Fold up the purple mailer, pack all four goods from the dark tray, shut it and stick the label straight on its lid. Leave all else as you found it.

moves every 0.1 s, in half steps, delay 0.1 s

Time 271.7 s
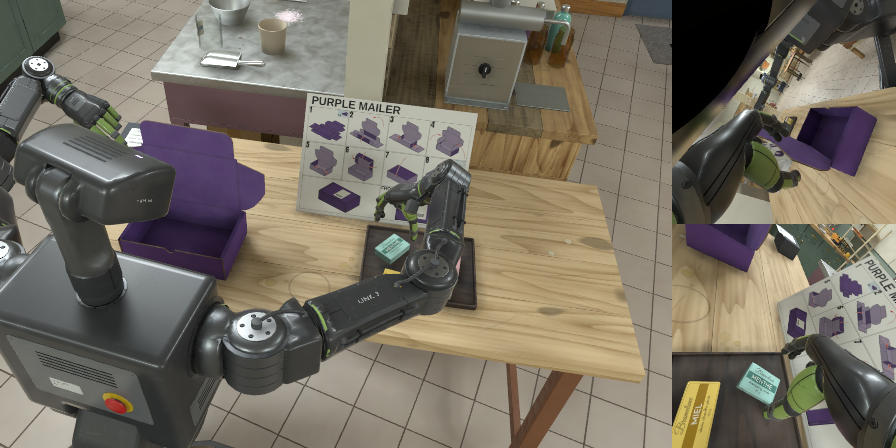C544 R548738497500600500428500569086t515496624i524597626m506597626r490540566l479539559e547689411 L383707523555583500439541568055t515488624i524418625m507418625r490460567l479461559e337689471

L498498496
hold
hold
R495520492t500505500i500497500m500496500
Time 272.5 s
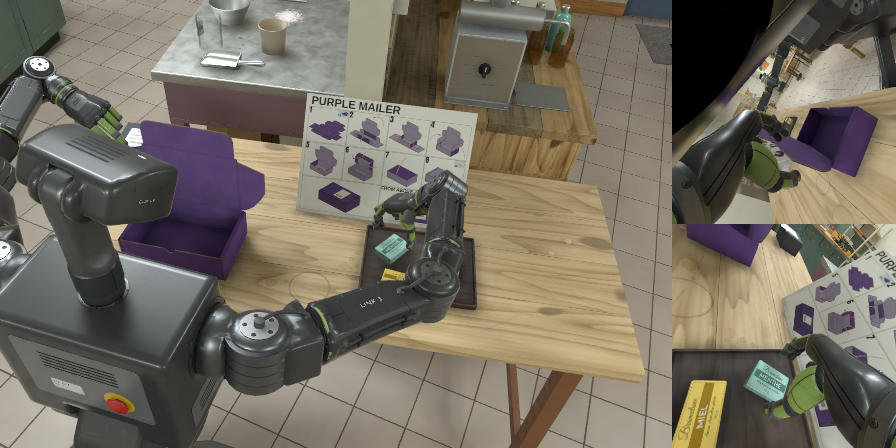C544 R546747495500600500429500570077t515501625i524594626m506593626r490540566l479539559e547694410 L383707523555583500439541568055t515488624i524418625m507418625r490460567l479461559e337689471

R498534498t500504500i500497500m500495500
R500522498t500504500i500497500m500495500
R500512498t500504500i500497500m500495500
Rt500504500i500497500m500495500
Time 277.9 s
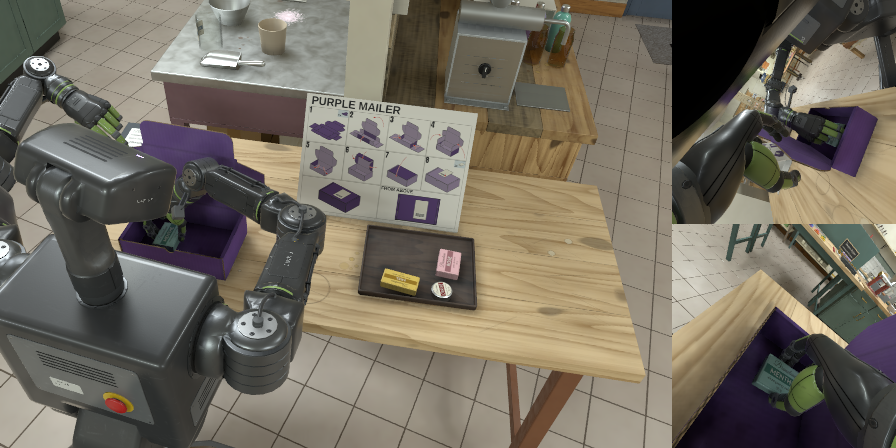C544 R412754497500600500402500520045t515515624i523575625m506575625r490543556l478542551e492698447 L383707523555583500439541568055t515488624i524418625m507418625r490460567l479461559e337689471

hold
hold
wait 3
R504496498
hold
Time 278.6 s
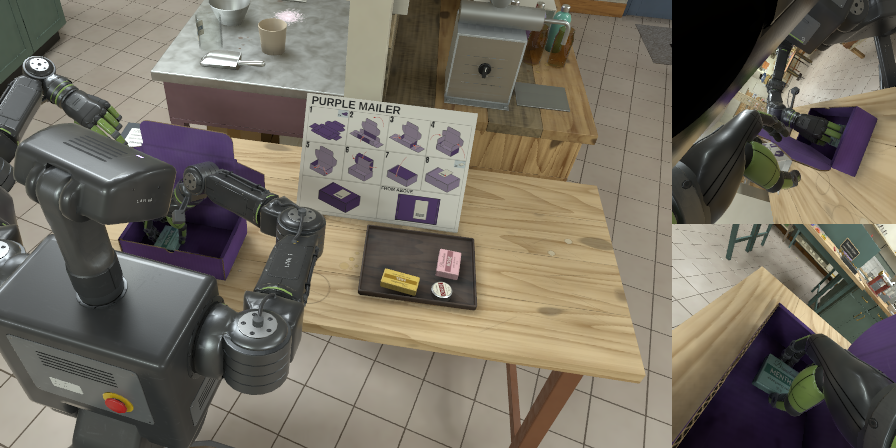C544 R412755497500600500402500520045t515515624i523575625m506575625r490543556l478542551e492698446 L382707523555583500439541568055t515488624i524418625m507418625r490460567l479461559e337689471

hold
hold
R502498498t502523496i499488498m500489498
Rt500501500i500499500m500499500
Rt500498500i500502500m500502500
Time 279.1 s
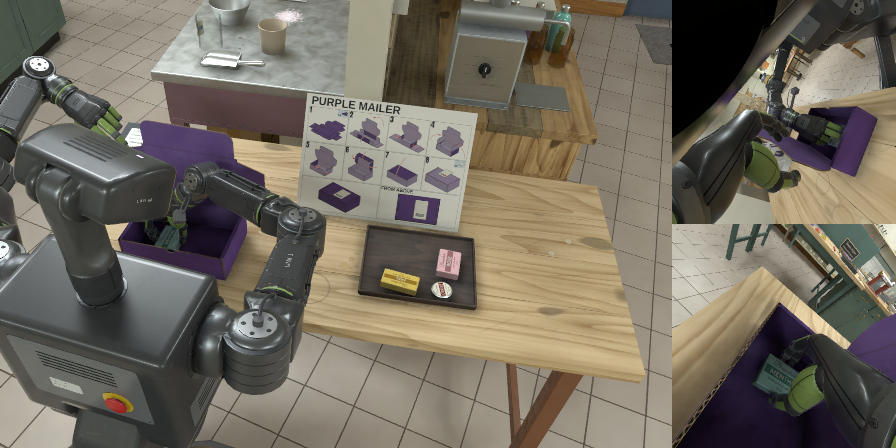C544 R412755497500600500402500520046t515514625i523576626m506576625r490543556l478542551e492698446 L382707523555583500439541568055t515488624i524418625m507418625r490460567l479461559e337689471

Rt500496500i500504500m500504500
Rt500491499i500510500m500511500r500499502l500499502
Rt500479499i500522500m500523500r501497503l500499504
Rt500476498i500526499m500526500r500498506l500499503
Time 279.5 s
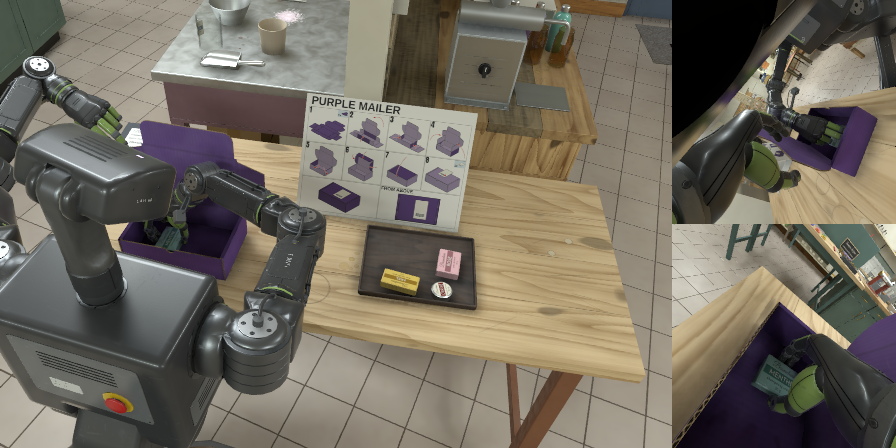C544 R412755497500600500402500520060t515507624i524583626m506583625r490542557l478541552e492698446 L382707523555583500439541568055t515488624i524418625m507418625r490460567l479461559e337689471

Rt501483498r500499504l501499505
Rt501494499r500500503
Rr500500502l501499504
Rt500501500m501502500r500500502
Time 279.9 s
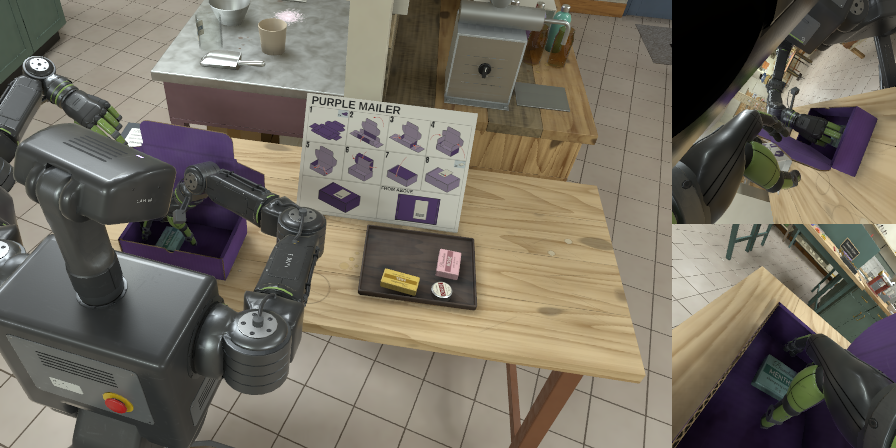C544 R412755497500600500402500520096t515487623i524606624m506605625r490540562l479540557e492698446 L382707523555583500439541568055t515488624i524418625m507418625r490460567l479461559e337689471

Rr500500502
Rr500500502l500500501
Rr500500502
R500486496
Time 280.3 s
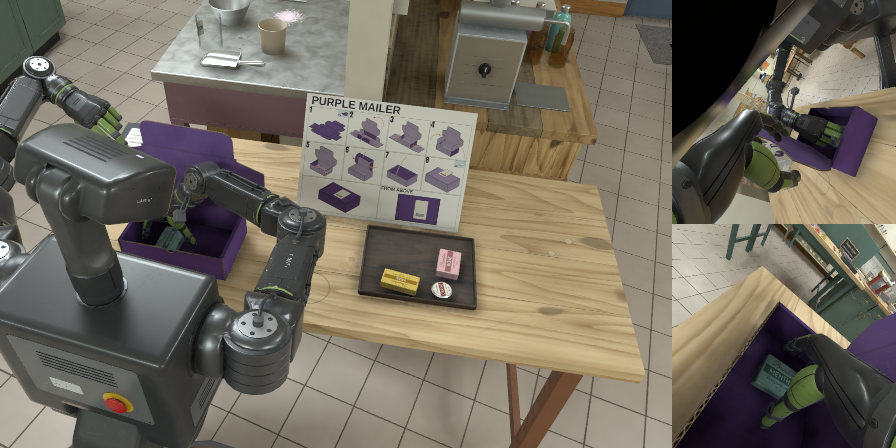C544 R412755497500600500402500520096t515488623i524606624m506606626r490540565l479539559e492698446 L382707523555583500439541568055t515488624i524418625m507418625r490460567l479461559e337689471

R502462496
R508432497500502500500
R517404494500506500500e521442506
R543402485500514500500e552438495
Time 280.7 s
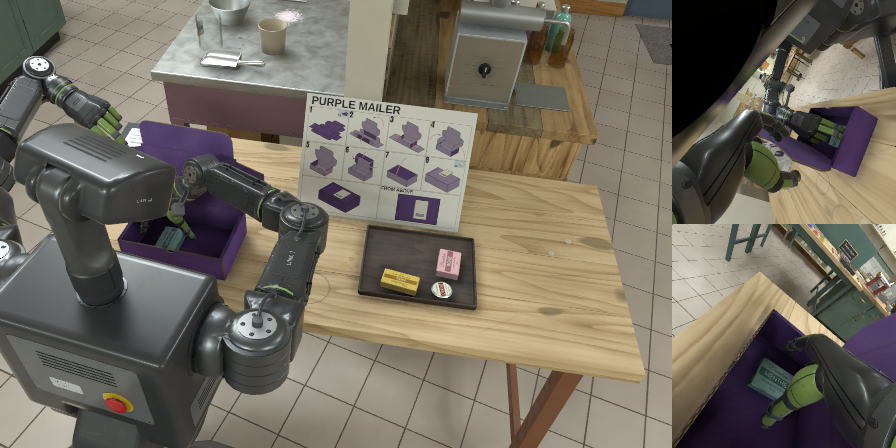C544 R413745497500600500402500521096t515488623i524606624m507607625r490540566l478539560e496691447 L382707523555583500439541568055t515488624i524418625m507418625r490460567l479461559e337689471

R580424475500526500500e586444479
R615452468500536500500
R638474459500544500500
R646484456498546500500
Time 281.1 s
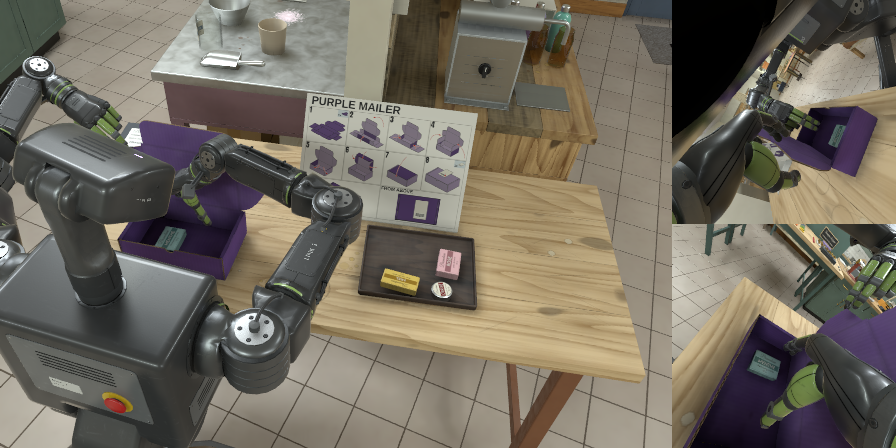C544 R432730492500600501409500541096t515488623i524606624m507607625r490540566l478539560e519681439 L383707523555583500439541568055t515488624i524418625m507418625r490460567l479461559e337689471

R652486456498548500500e619478407
R649490462498548500500e600478403
R650494470498546500500
R651502480498544498500
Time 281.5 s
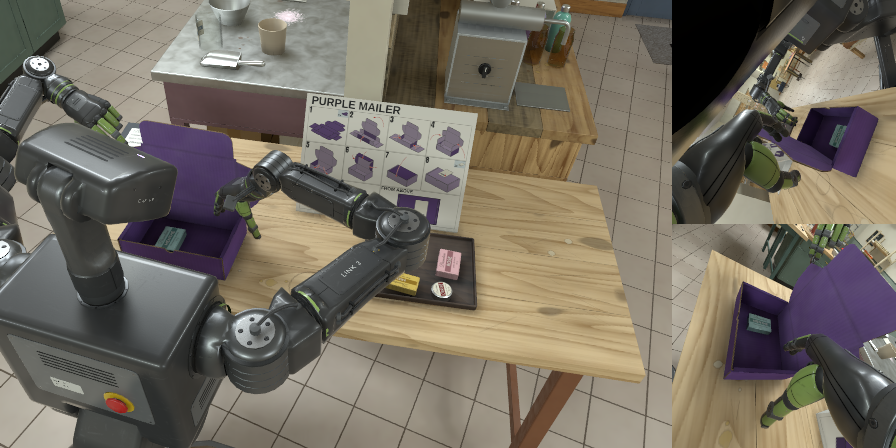C544 R464728484500600500429499571096t515488623i524606624m507607625r490540566l478539560e543678417 L383707523555583500439541568055t515488624i524418625m507418625r490460567l479461559e337689471

R654506492500540498500
R657514499500540500500
R655514504500538500500e532504424
R653514504498538498500
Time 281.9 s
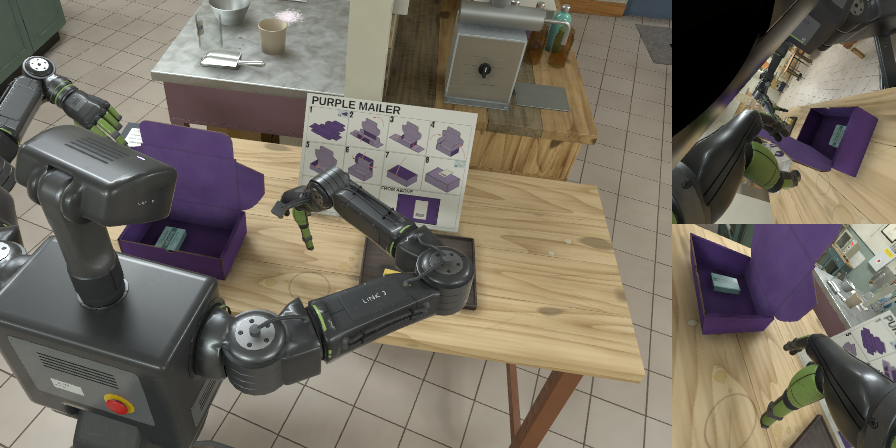C544 R497730483499600501454499589096t515488623i524606624m507607625r490540566l478539560e554680398 L383707523555583500439541568055t515488624i524418625m507418625r490460567l479461559e337689471

R653514504500538498500
R655514502500538498500
R655512502500538498500e508504465
R653514502500538498500e506502477
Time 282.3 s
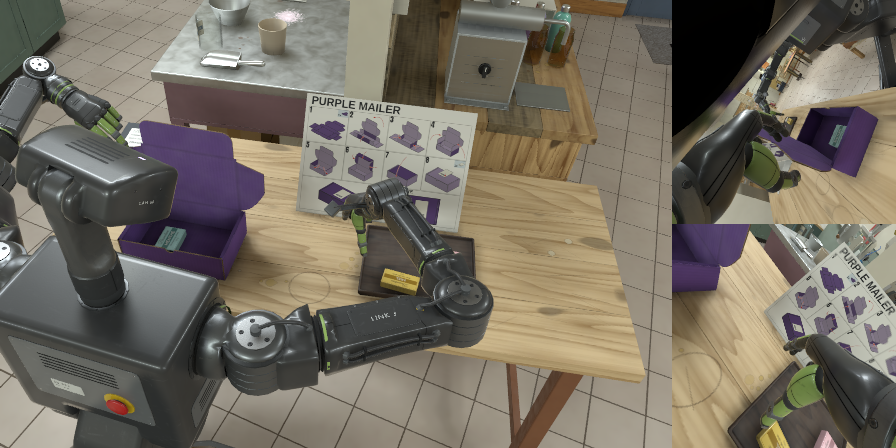C544 R531733484500600500481500598096t515488623i524606624m507607625r490540566l478539560e557681388 L383707523555583500439541568055t515488624i524418625m507418625r490460567l479461559e337689471

R653514504500538500500e503502490
R651514502500538498500
R641510503502536498500
R617510504502530498500
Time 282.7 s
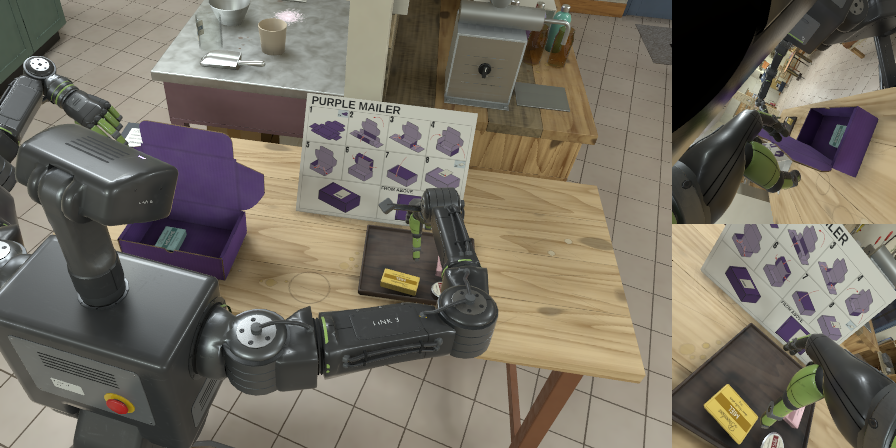C544 R564737485500600499509501600096t515488623i524606624m507607625r490540566l478539560e557682387 L383707523555583500439541568055t515488624i524418625m507418625r490460567l479461559e337689471

R585506503500522498500
R546502501500512498500
R516498500502506498500
hold
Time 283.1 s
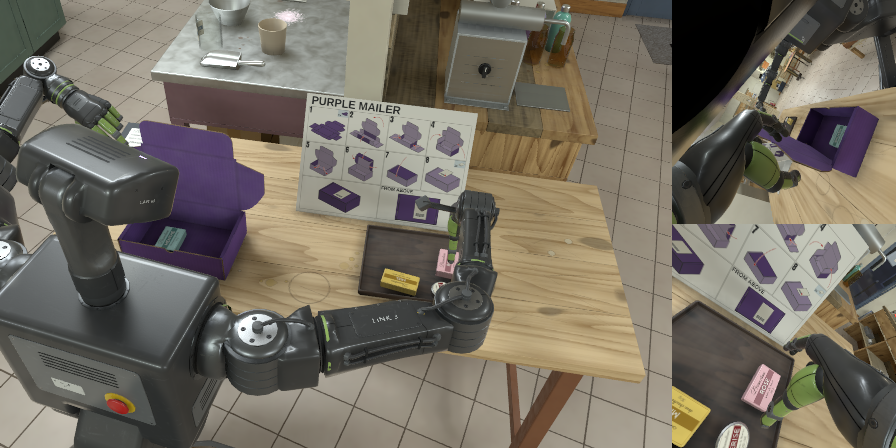C544 R580738486500600500523501597096t515488623i524606624m507607625r490540566l478539560e556684390 L383707523555583500439541568055t515488624i524418625m507418625r490460567l479461559e337689471

hold
hold
hold
R498498500
R496498500
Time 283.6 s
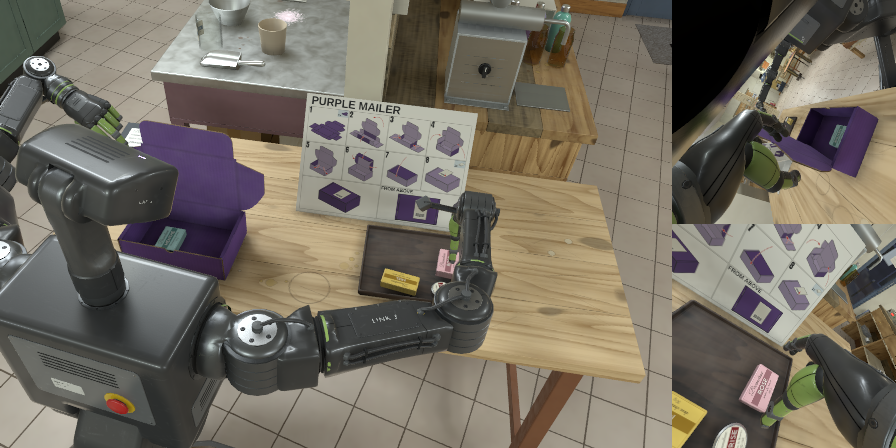C544 R580738486500600500524500597096t515488623i524606624m507607625r490540566l478539560e556683390 L383707523555583500439541568055t515488624i524418625m507418625r490460567l479461559e337689471

hold
hold
hold
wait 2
R497518490t500505502i500497501m500497500
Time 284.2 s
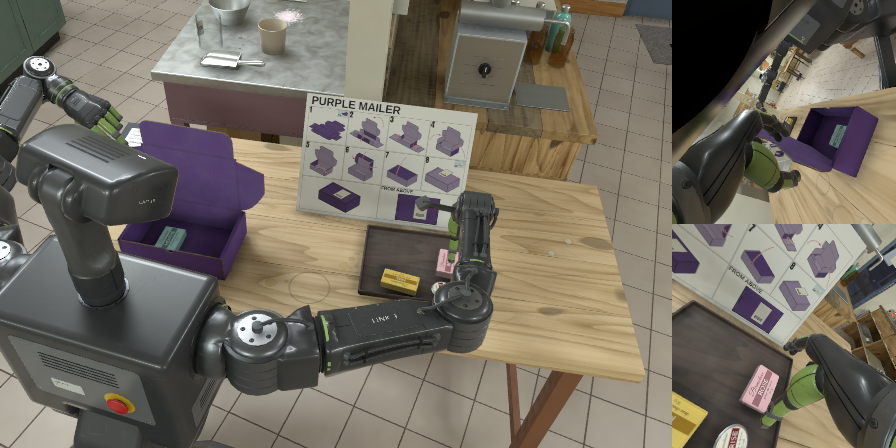C544 R580738486500600500524500597096t515488623i524606624m507607625r490540566l478539560e556684390 L383707523555583500439541568055t515488624i524418625m507418625r490460567l479461559e337689471

R496542482500502500500t500508502i500491501m500495500
R497552486e500510496
R497548494t500504500i500494500m500495500
R498542498t500503500i500495500m500495500
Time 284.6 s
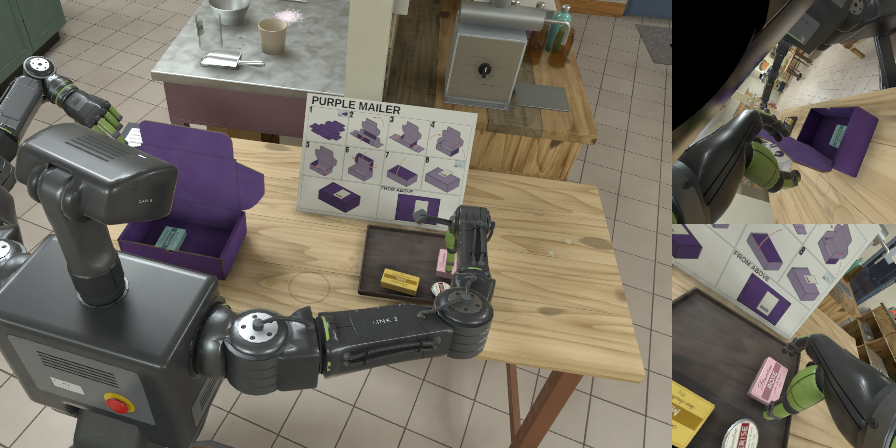C544 R579748484500600500525500597088t515496625i523597625m507602625r490540566l478539560e556686389 L383707523555583500439541568055t515488624i524418625m507418625r490460567l479461559e337688471

R498536498t500503500i500495500m500495500
R498520498t500504500i500494500m500495500
R498512498i500495500m500495500
Rt500503500i500499500m500495500
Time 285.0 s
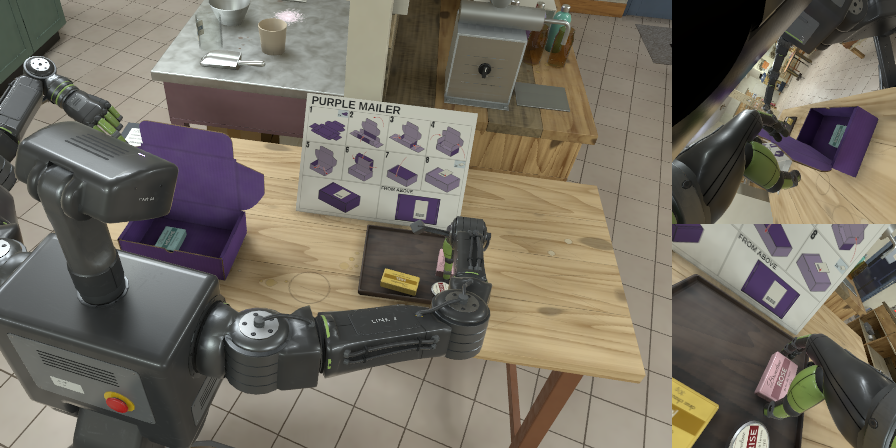C544 R579754484500600500525500597077t515500625i523591625m507595625r490540566l478539560e556688390 L383707523555583500439541568055t515488624i524418625m507418625r490460567l479461559e337688471

Rt500503500m500495500
Rt500503500m500495500
Rt500498500m500495500
Rm500495500
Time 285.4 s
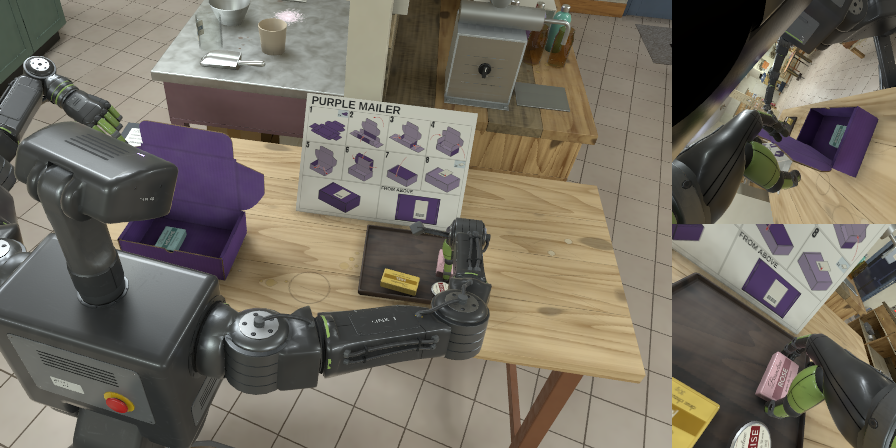C544 R579755484500600500525500597073t515502625i523591625m506590625r490540566l478539560e556688390 L383707523555583500439541568055t515488624i524418625m507418625r490460567l479461559e337688471

Rt500515500i500492500m500493499r500500499l500500499
R500498498t501534498i499483500m500486498r500500497l501500497
Rt502547492i499478499m499480496
Rt502544493m499479496r500500497
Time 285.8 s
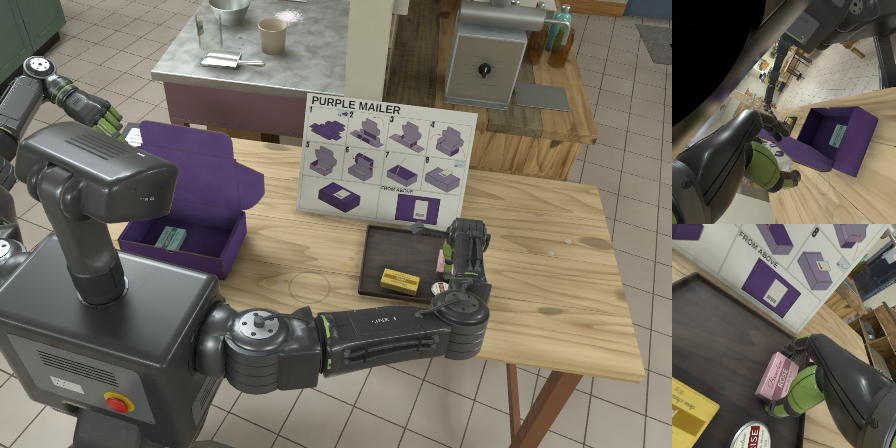C544 R579755484500600500525500597069t515504625i524588625m507588625r490540563l479539557e556688390 L383707523555583500439541568055t515488624i524418625m507418625r490460567l479461559e337688471

Rt503544491i499477498m499477495r500500497l501500498
Rl501500498
Ri498477498r500500497l500500498
Rt503543492r500500497l500500498
hold
Rr500501498l500501498
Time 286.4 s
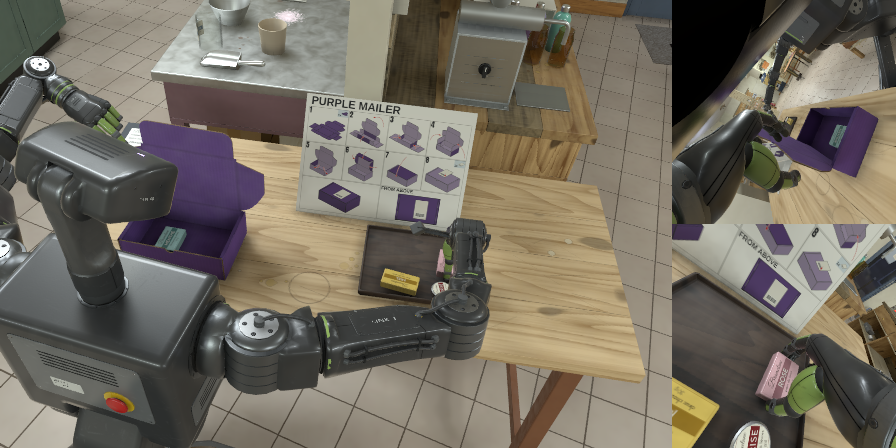C544 R579755484500600500525500597068t515504625i523588625m506588625r490540559l479539554e556688390 L383707523555583500439541568055t515488624i524418625m507418625r490460567l479461559e337688471

R498494498
R500484498
R498468498r500501499l500501499
R484442500
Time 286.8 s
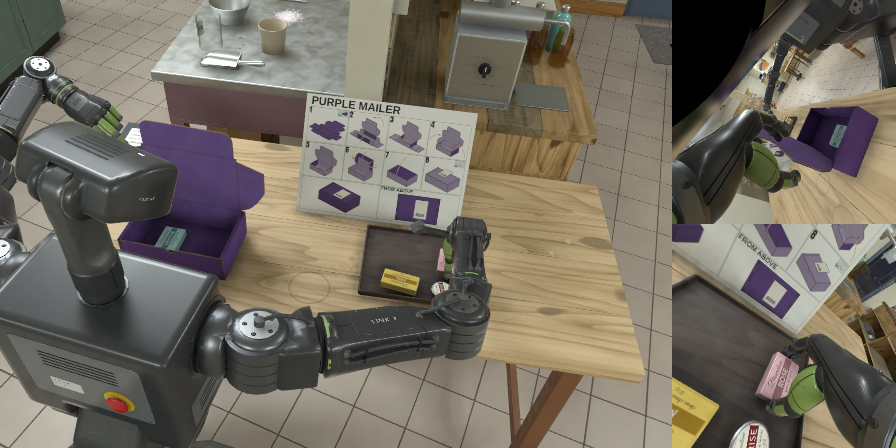C544 R579752484500600500525500597068t515504625i523588625m506588625r490541557l479540552e556687389 L383707523555583500439541568055t515488624i524418625m507418625r490460567l479461559e337688471

R462424500
R423430498500498500500r499501499l500501499
R389448496e505476487
R361464497e504482496
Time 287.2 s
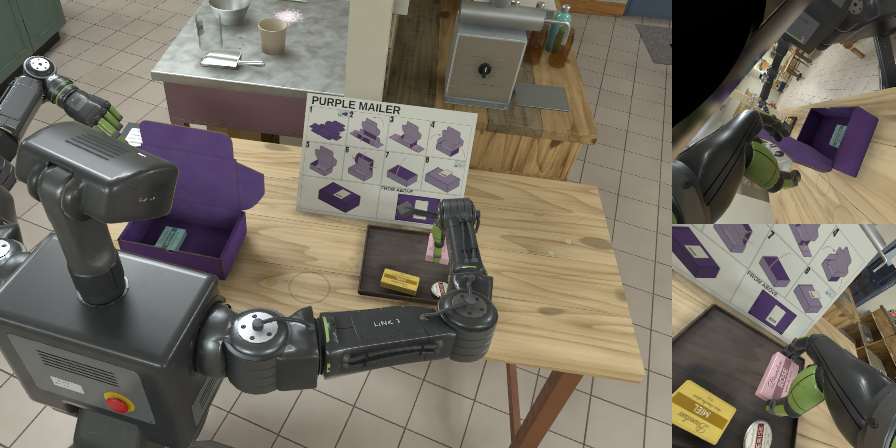C544 R564739484500600500524500597068t515504625i523588625m506588625r490542556l478542551e557682385 L383707523555583500439541568055t515488624i524418625m507418625r490460567l479461559e337688471

R349476498e497488512
R343480499500498502500e495490527
R341478499
R343482497
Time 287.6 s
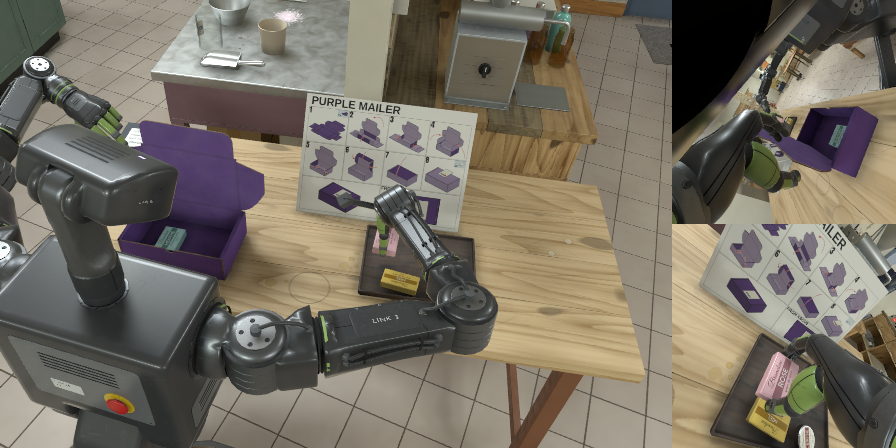C544 R531734483500600500523499597068t515504625i523588625m506588625r490542556l478542551e556680390 L383707523555583500439541568055t515488624i524418625m507418625r490460567l479461559e337688471

R347482496498498500500
R345480496e467484588
R345480496500498502500e458482595
R345480496e443488605
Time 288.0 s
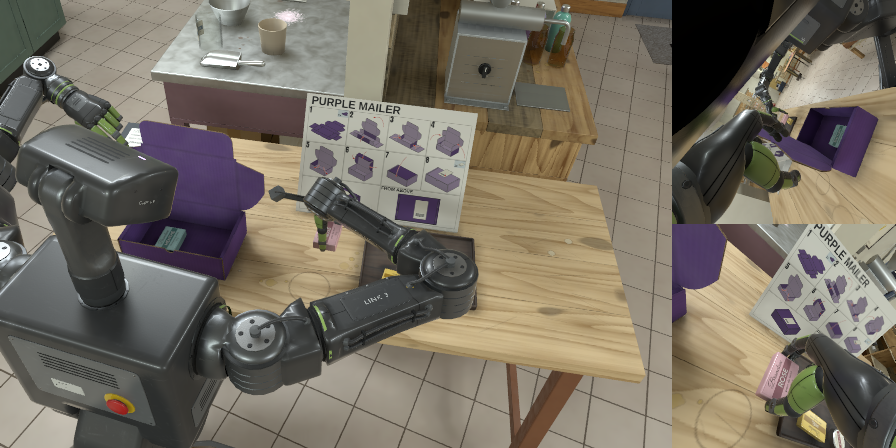C544 R498731483500600500522500598068t515504625i523588625m506588625r490542556l478542551e549677407 L383708523555583500439541568055t515488624i524418625m507418625r490460567l479461559e337689471

R345482500500498500500e425486613
R348490506e411490612
R349494516500498500500e395496608
R350504528500498502500e380502599
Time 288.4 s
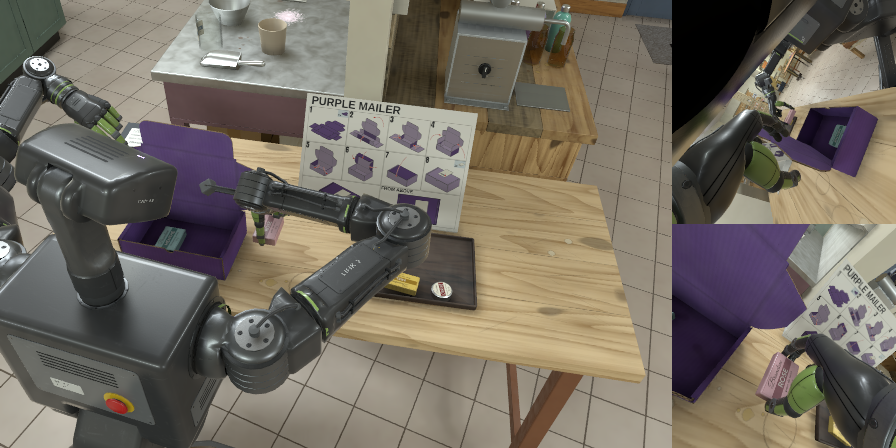C544 R465728484501600500521500598068t515504625i523588625m506588625r490542556l478542551e530675431 L382707523555583500439541568055t515488624i524418625m507418625r490460567l479461559e337688471

R357514535500498502500e376508584
R375528535e386516562
R398544529502498500500
R436566519
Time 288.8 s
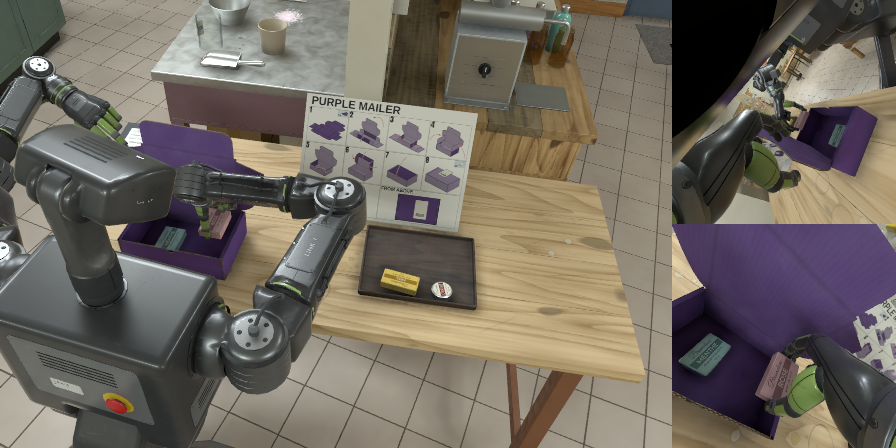C544 R437735492501600499520501598068t515504625i523588625m506588625r490542556l478542551e505679445 L382708523555583500439541567055t515488624i524418625m507418625r490460567l479461559e337689471

R471580509502498502500
R492582501
R502568498e492540499
R502544498e494522499
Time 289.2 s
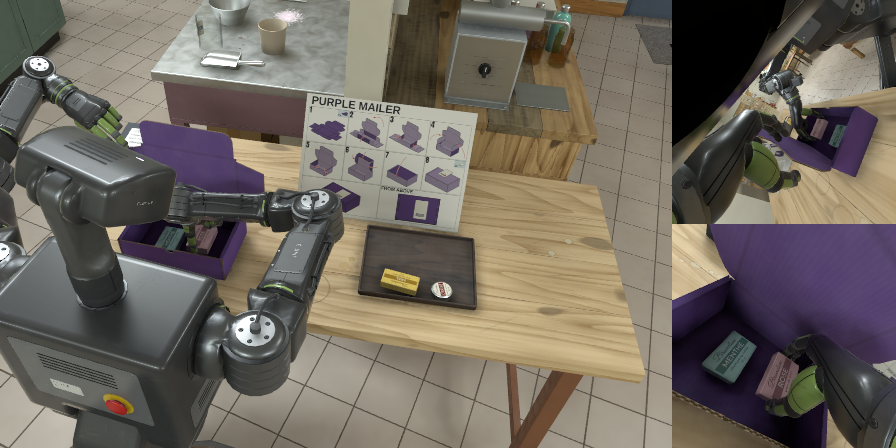C544 R433752493500600500519500598068t515504625i523588625m506588625r490542556l478542551e500689446 L383707523555583500439541568055t515488624i524418625m507418625r490460567l479461559e337689471

R500520498e494508501
R502508496
R502498498
hold
